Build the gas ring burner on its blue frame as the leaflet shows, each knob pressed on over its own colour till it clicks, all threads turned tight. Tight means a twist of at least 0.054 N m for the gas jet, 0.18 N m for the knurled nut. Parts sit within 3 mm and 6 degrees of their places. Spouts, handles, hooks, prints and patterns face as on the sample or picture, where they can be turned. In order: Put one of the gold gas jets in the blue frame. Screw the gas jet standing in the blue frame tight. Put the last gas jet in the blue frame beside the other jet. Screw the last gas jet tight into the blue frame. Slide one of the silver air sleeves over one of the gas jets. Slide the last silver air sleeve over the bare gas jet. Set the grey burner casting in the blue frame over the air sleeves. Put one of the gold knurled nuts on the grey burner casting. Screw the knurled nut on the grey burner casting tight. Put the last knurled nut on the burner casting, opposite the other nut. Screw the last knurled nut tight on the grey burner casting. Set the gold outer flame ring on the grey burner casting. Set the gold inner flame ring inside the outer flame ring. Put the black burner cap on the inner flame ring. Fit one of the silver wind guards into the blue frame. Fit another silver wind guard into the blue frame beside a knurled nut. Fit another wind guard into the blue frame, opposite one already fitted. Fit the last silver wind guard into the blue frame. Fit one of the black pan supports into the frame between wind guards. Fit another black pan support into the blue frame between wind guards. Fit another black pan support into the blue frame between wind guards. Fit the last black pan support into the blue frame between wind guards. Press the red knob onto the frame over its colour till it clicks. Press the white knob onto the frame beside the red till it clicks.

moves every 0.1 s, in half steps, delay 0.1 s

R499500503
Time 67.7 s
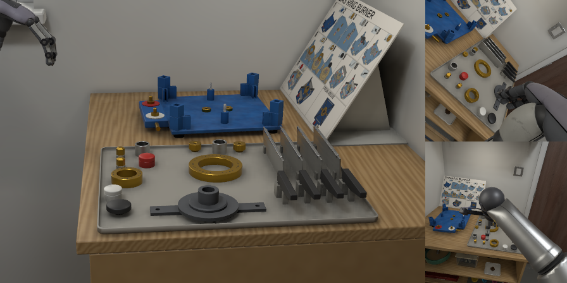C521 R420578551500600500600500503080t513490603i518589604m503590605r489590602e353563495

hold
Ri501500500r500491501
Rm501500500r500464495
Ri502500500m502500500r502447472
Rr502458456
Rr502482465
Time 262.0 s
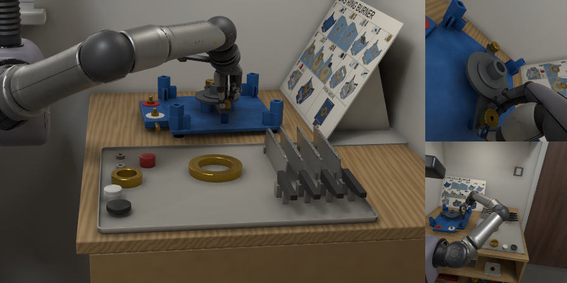C521 R510621625500600499529501596018t513525604i520556605m505556605r492534555e457576547

R497498503500514500500t505537478i496479491m500479489e496498495
R497498503500536500500t504536480i496478492r500500498
R497498503500558500500t504534481i497480492m501481491r500500498
R501498502500574500500t505532483i499481493m503483492r500500498
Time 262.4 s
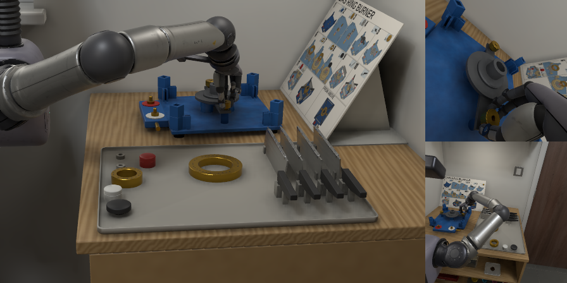C521 R509621626500600499538501592016t511526604i519555605m501554604r492534552e456574546

R499498503500580500500t506529487i498485495m501485494r500500498
R498498501499582498500t507525490i498488496m499487495r500500498e460422539
R500498500499584498500t510521492i497491497m501488495r500501498
R500498500500584500500t512518494i498494498m500489496r500501498
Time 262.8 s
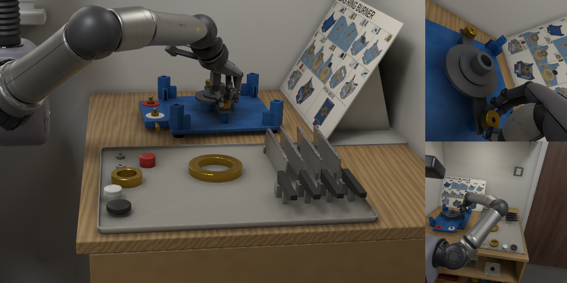C521 R509621626500600499574501567016t504526603i521552605m505557606r492534549e449561552

R501498497500580500500t515515496i498495499
R498498501500570500500t515514496i498493498r500501499e471448569
R496498502499550498500t516515496i497491497
R494496507i497489497m500494498
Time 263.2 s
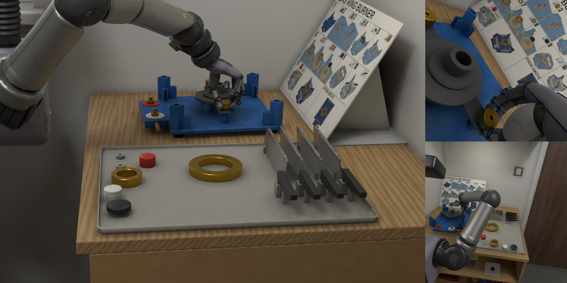C521 R510621625499600500594501533014t506527603i521556606m505553605r492535547e445553560

Rt515515495i497488496
Rt516515495m500495498
Rt515515495
hold
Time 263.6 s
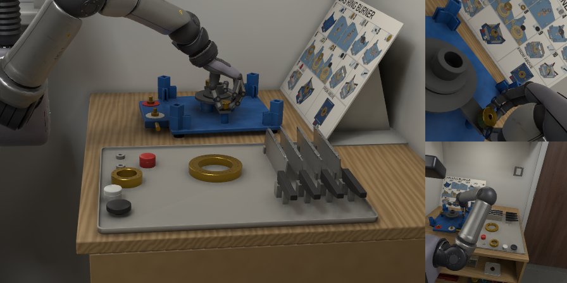C521 R510621625500600499598500522014t507527603i520556605m505552605r492536547e444551564

Rt508509498i499493498m500497499
Rt499502500i500499500m500499500
R495496509t498500500i500501500m500501500
R494496507t499498500i500503500m500502500
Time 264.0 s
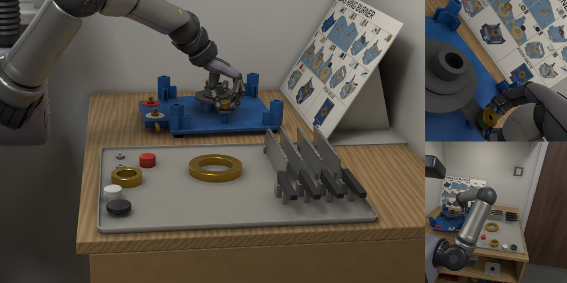C521 R510621625500600499598500522017t506525604i521557606m504553605r492536547e444551564

Rt501497500i500504500m500503500
Rt502493500i500506500m500506500r500499502
Rt504492500m501508499r500499504
R499498503t505494500m501508499r500498505
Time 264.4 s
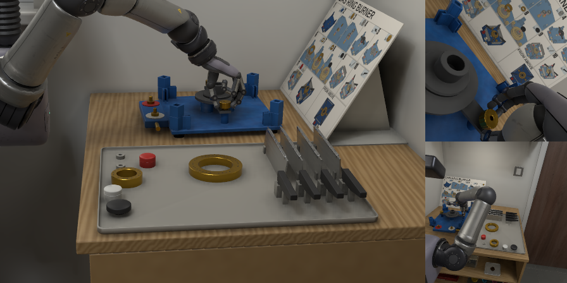C521 R509621626500600500598500522028t507520604i521562606m504559605r492535548e443551564

Ri499500500m501503500r500499505
R499494503t503499501r500500504
R498480501r500500503
R498460496
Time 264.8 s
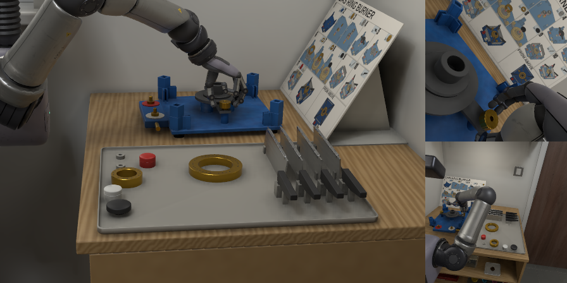C521 R509620626500600499598500522035t512516604i520563606m506564605r492534554e444551564

R497442484500498500500
R496438465500494500500
R492458436500490500500e479516424
R492486410500486500500
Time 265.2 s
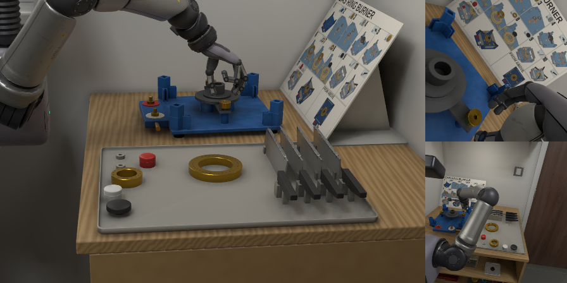C521 R509612622500600499597500524035t512516605i520563606m506564605r492534555e441550560

R491512387500482500500
R491526376500480500500
R489532372500478500500e463576377
R487534373500478500500e468608373
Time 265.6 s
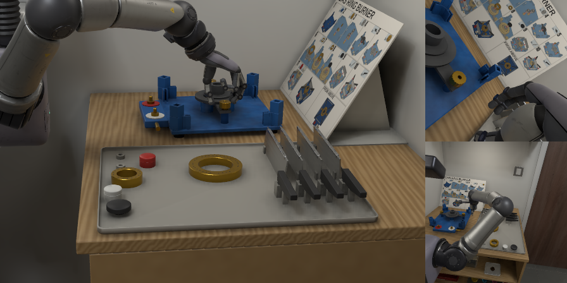C521 R508613603500600500594500533035t512516605i520563606m506564605r492534555e436556543

R487536373499478498500e468638374
R489536372499480498500e466654389
R490534374499480498500e461650412
R490534385500484500500e458626437
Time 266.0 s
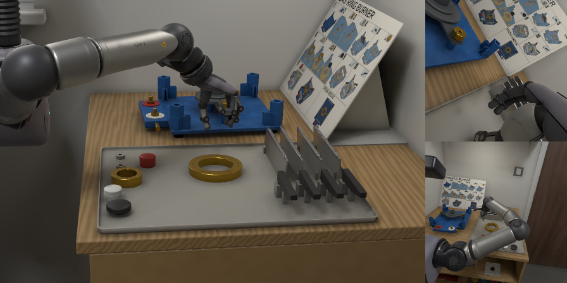C521 R506620579502600501588498547035t512516605i520563606m506564605r492534555e429583518

R491534413498486501500e464590461
R493532442
R496522471
R500510489500498500500
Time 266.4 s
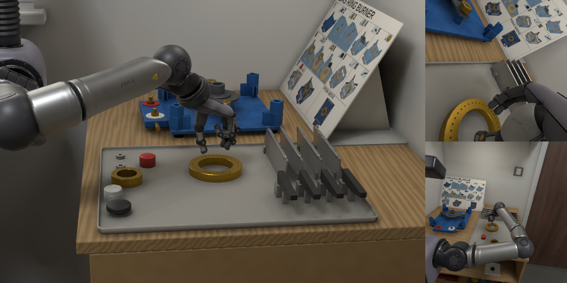C521 R504625567501600500585499552035t512516605i520563606m506564605r492534555e424595514

hold
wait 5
R500498500
hold
hold
